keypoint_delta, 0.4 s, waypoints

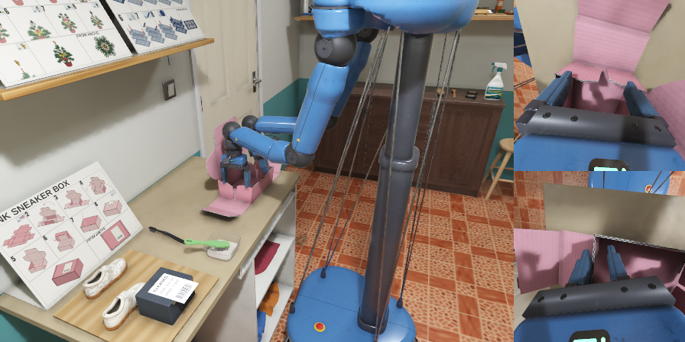R 16 734 1452, 27 96 0, -12 3 -99, 30. L -109 713 1294, 2 100 -1, -91 2 42, 94. Base. Camera 807, -1 46 89, 100 3 0

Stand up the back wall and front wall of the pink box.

R504458521483507478476502496 L501505500505500496491502504
